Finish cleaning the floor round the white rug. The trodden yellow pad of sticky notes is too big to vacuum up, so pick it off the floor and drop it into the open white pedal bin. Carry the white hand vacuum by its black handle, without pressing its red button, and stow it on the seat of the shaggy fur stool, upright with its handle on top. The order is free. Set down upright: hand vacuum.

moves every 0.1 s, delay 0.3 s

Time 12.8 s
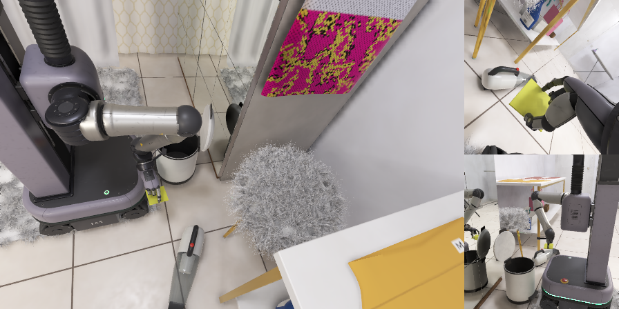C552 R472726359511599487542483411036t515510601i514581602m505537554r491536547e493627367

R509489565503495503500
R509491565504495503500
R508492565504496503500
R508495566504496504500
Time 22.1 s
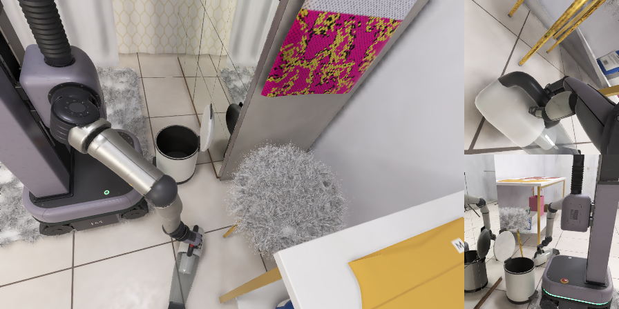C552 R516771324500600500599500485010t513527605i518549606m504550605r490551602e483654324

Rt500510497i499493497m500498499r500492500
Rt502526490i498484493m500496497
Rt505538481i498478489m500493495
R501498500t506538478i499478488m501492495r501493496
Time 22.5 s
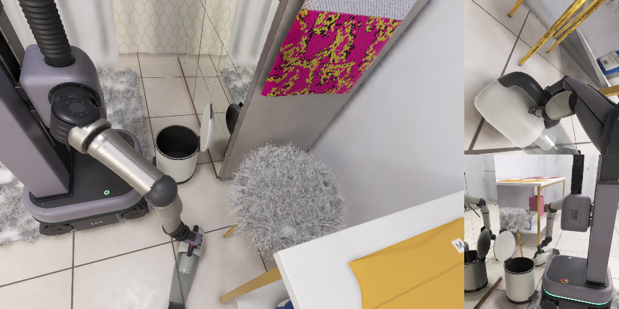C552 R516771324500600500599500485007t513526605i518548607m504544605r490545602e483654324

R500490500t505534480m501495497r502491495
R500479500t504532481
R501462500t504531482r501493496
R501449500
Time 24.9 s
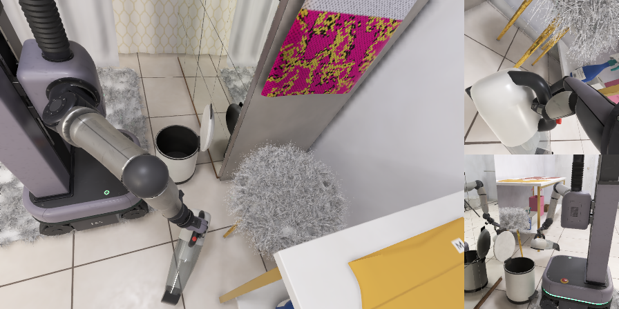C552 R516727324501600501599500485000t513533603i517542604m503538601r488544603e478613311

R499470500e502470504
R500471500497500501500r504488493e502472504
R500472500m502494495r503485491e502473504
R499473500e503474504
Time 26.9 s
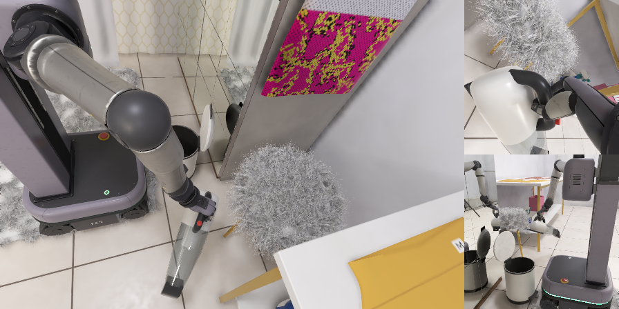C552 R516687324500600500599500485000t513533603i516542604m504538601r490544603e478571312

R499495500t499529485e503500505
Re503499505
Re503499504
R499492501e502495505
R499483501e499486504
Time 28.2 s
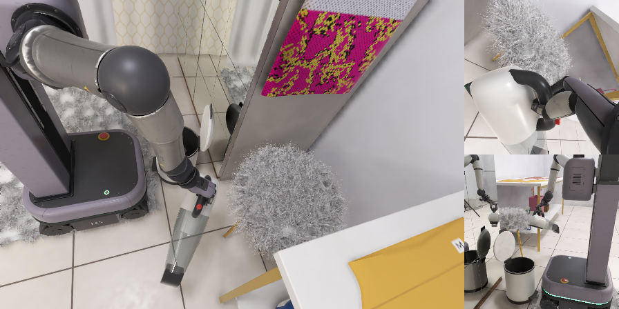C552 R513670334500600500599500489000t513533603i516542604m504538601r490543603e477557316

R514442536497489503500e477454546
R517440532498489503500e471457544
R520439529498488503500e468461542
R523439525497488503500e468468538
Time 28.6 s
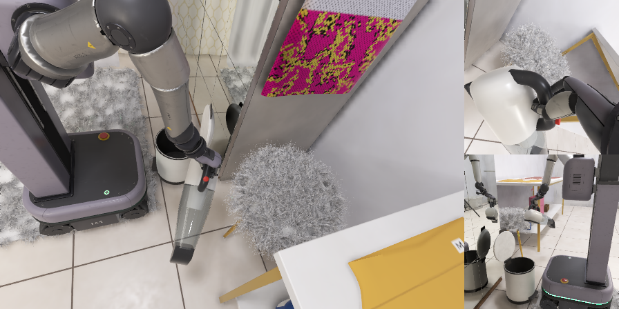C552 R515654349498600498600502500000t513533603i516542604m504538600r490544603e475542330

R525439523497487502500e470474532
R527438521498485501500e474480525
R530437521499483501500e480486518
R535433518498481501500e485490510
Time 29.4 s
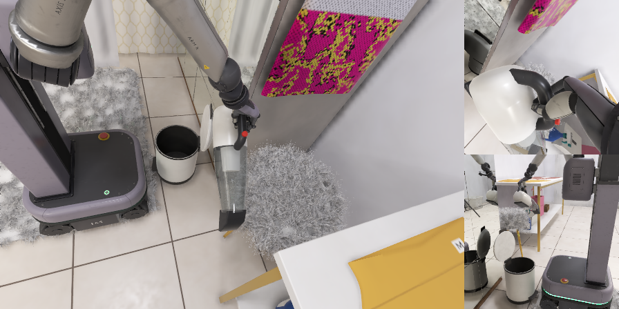C552 R532617365495600497594506533000t512533603i516542604m504538600r490544603e458523347

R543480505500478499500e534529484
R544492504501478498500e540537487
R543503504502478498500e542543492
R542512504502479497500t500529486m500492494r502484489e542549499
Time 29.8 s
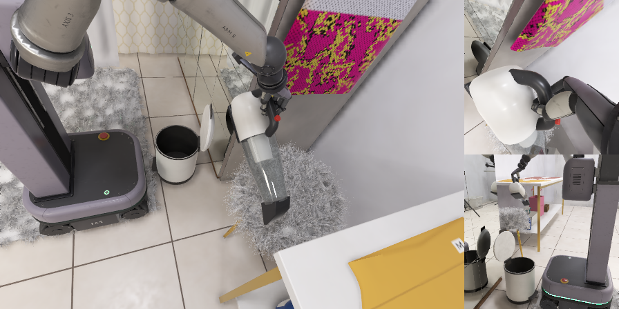C552 R547603366495600495583507556000t512533603i515542604m504538600r490544603e463527342

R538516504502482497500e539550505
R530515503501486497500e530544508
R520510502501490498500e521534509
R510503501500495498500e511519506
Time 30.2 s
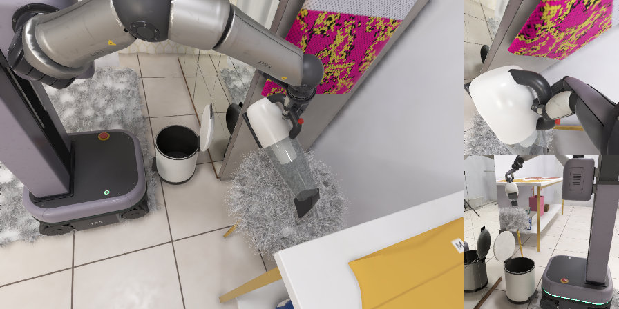C552 R562606368497600498565504576000t512533603i515542604m504538600r490544603e477541338

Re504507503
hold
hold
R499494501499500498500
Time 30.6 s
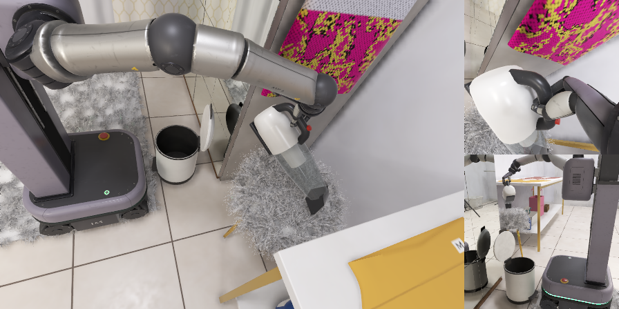C552 R569612368498600500556501583000t512533603i515542604m504538600r490544603e486555340

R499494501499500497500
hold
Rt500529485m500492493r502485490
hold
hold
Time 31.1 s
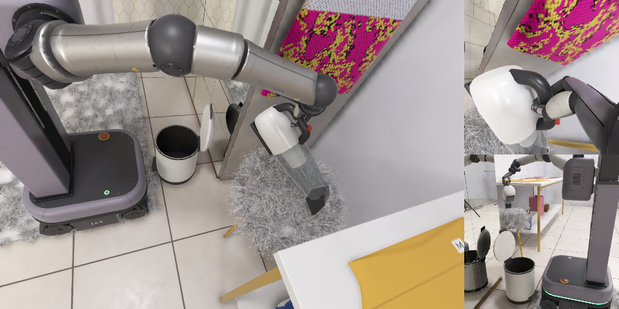C552 R570612368499600500556501583000t512533603i515542604m504538600r490544603e486555340

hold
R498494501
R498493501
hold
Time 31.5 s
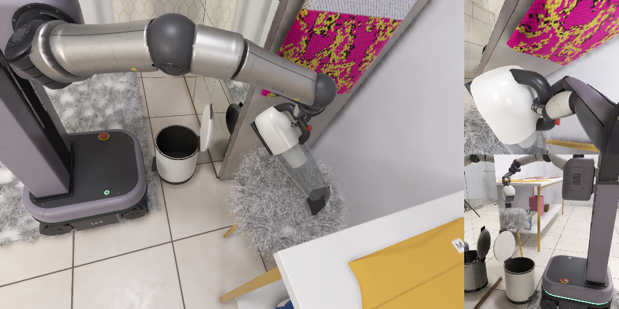C552 R570612368500600500556500583000t513533603i515542604m504538600r489544603e486555339

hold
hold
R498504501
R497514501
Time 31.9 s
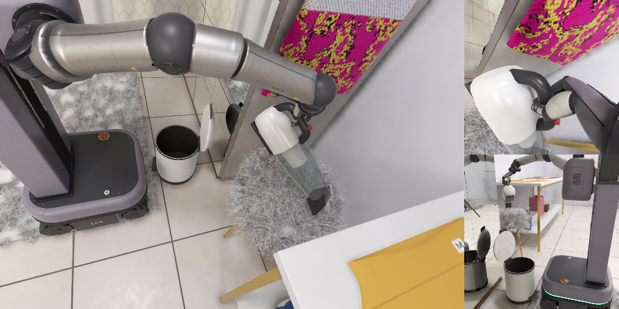C552 R569611368500600500556500583000t513533603i515542604m504538600r489544603e486555339

R497527501i501485493m500491493
R497534502e507512501
R497536503e508515502
R497536504e508516503
R497536505e508517502
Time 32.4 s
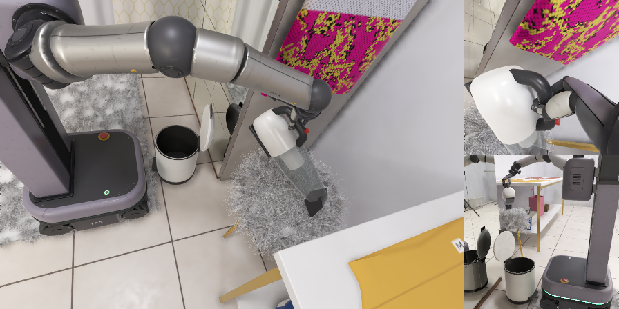C552 R569617369500600500556500583000t513533603i515542604m504538600r489544603e486556339

R497536505e508518503
R496536506e508519503
R496535506m500492493r503489493e508520504
R496531505e507520503
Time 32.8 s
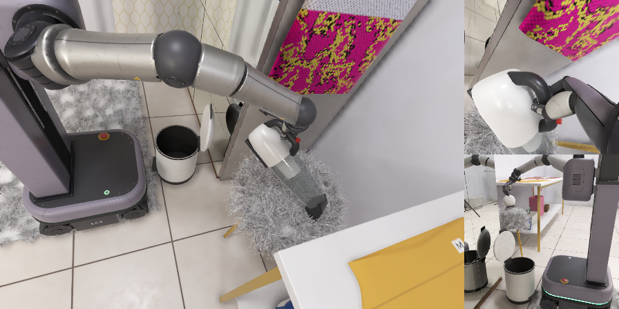C552 R569630370501600499556500583000t513533603i516543604m504537600r489543601e488562339

R497526504e506518503
R497519503e505515502
R497513502e504512502
R497507501t499529485r503493496e503508501
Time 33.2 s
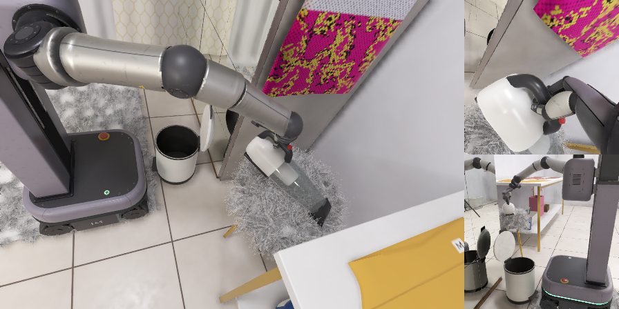C552 R568644372501600499556501583000t513533603i517544605m504536599r488540599e491568340

R498501501e502505501
Re502502501
hold
R498498501
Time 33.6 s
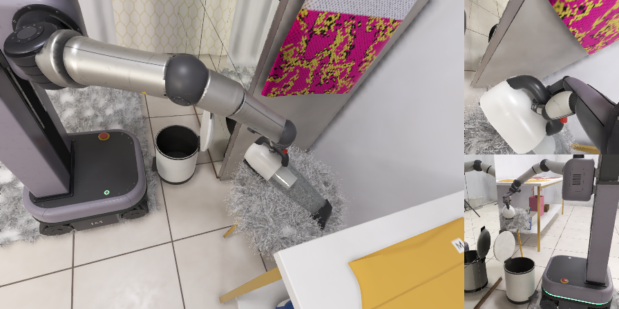C552 R568650372501600499556500583000t513533603i517544605m504536598r489538598e492572341

hold
hold
R498500501501500502500t499523490i500487495m500495496r502495498
Rt499508498i500495499m500498499r501499499
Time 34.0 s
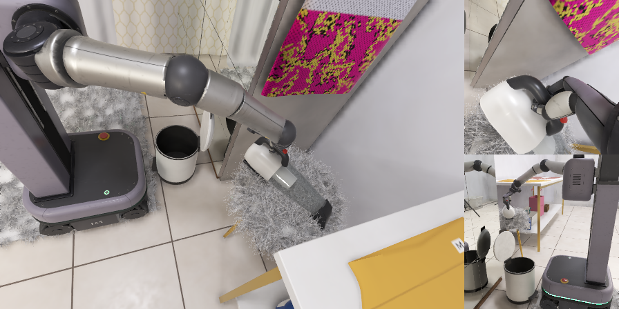C552 R568650372501600499556500583000t513533603i517544605m504536598r489538598e492572341

R498499501t500499500i499501500m500501500r500501500
R498499501500499501500t500498500i499502500m500502500r499502500
R499499501500499500500t499499499i500504500m500504500r499504500
Rt499499499i500505500m500505501r499505500
Rt499489500i500516500m500514504r498518502
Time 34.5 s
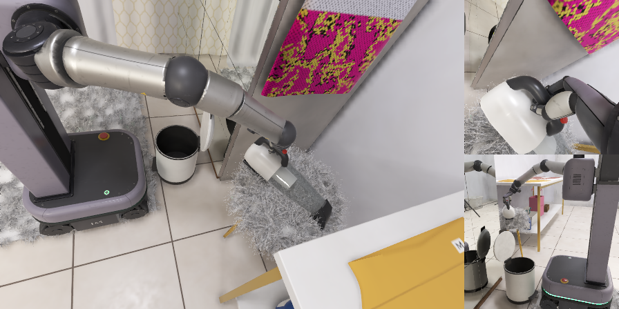C552 R567651372500600500557500582000t514530604i517544605m504536598r489538599e492573340

Rt499477500i500521501m500524506r499523503
Rt499467498i500527500m500533505r499529503
Rt500475499i500521500m499526503r501520502
R499499500t500490500m499519501r502516500
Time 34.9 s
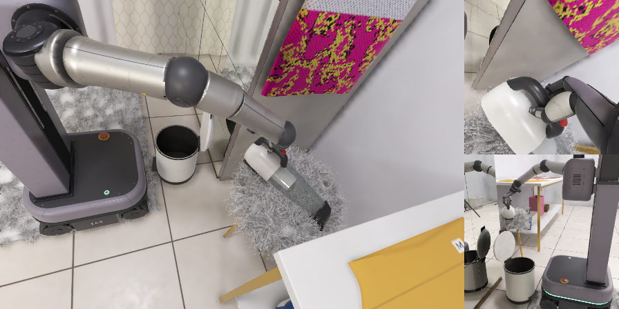C552 R567651372500600500556500583010t513524604i517551605m504543600r487546599e492573340

Rt500501501r503510500
Ri501502500
hold
R499498500
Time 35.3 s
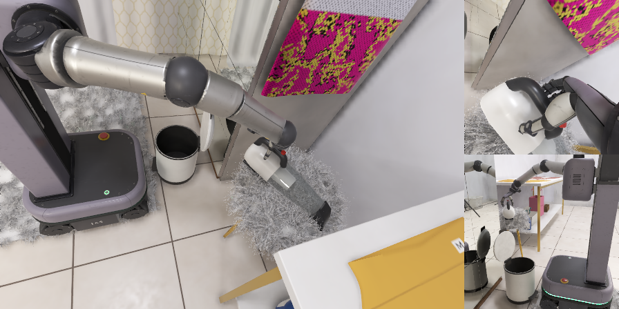C552 R567651372500600500556500583070t513494604i517579605m504576606r487575603e492573341

R499497500
hold
R499497501
hold
R500497501
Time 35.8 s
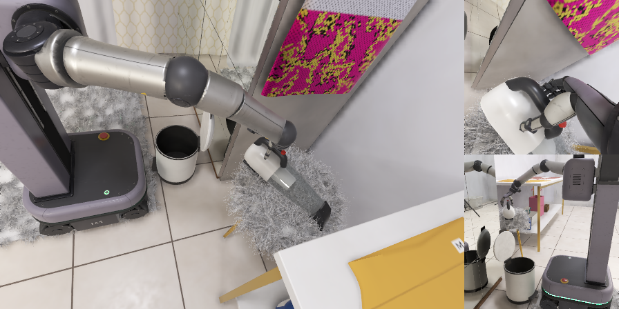C552 R567650372500600500556500583070t512498605i518581605m503580606r489581602e492573340

hold
R500497500
R499496500
R499490500
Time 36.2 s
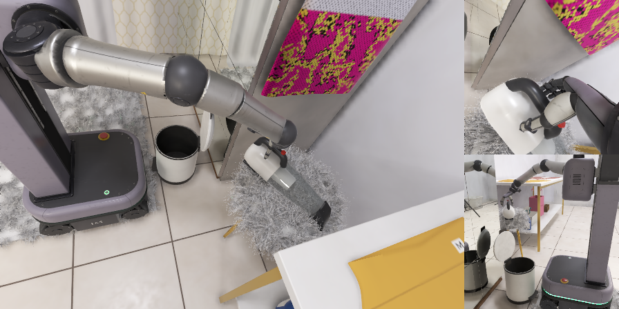C552 R567650372500600500556500583070t512498605i518581605m503580606r489581602e492572340

R499481500
R499470500
R498461499
R494456494
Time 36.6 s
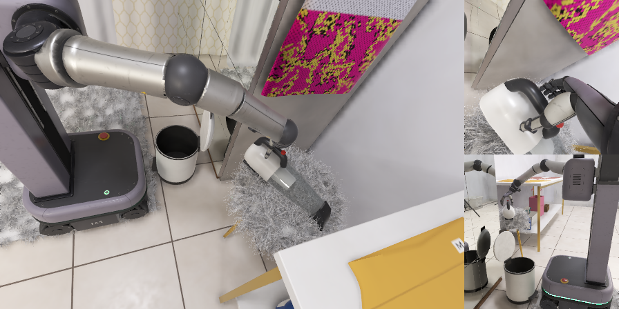C552 R568649372500600500556500583070t512498605i518581605m503580606r489581602e491571340

R491454488
R487458481
R485464479
R486473481
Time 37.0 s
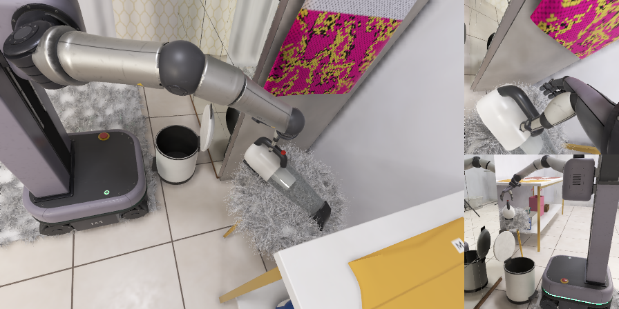C552 R567637372500600500556500583070t512498605i518581605m503580606r489581602e489564339

R489481486
R494490492
R497495497
hold
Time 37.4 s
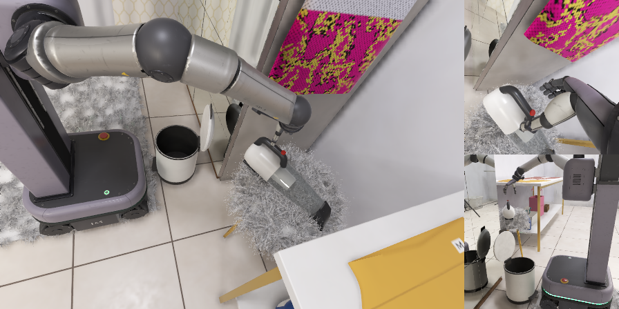C552 R563624365500600500556500583070t512498605i518581605m503580606r489581602e484554333

hold
hold
hold
hold
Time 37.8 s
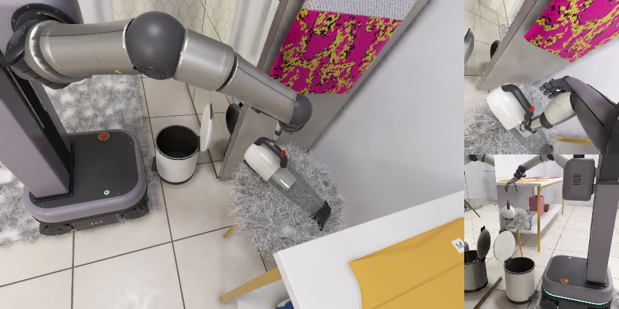C552 R561622363500600500556500583070t512498605i518581605m503580606r489581602e482552331

R500500500
hold
hold
hold
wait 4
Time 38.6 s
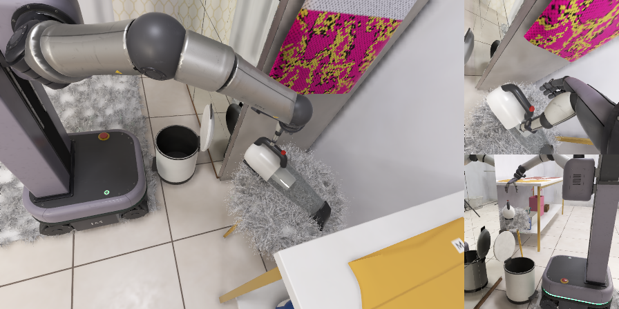C552 R561622363500600500556500583070t512498605i518581605m503580606r489581602e482552331

hold
hold
hold
hold
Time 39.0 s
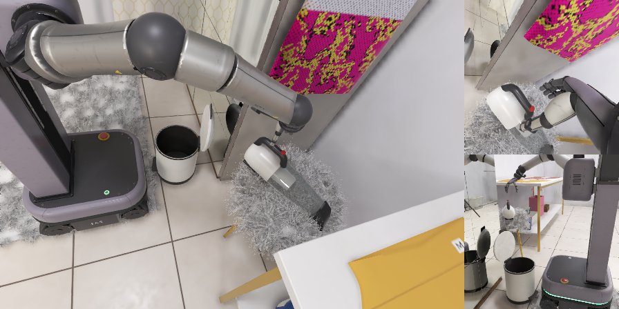C552 R561622363500600500556500583070t512498605i518581605m503580606r489581602e482552331

hold
hold
hold
hold
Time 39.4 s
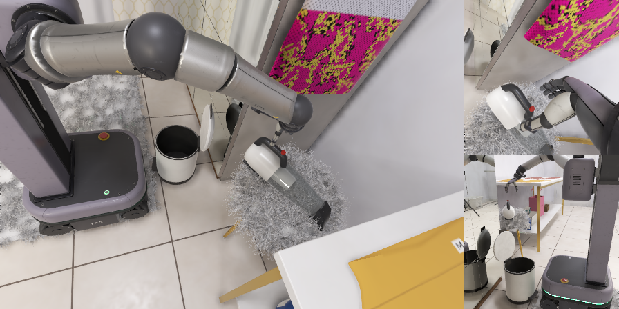C552 R561622363500600500556500583070t512498605i518581605m503580606r489581602e482552331

done
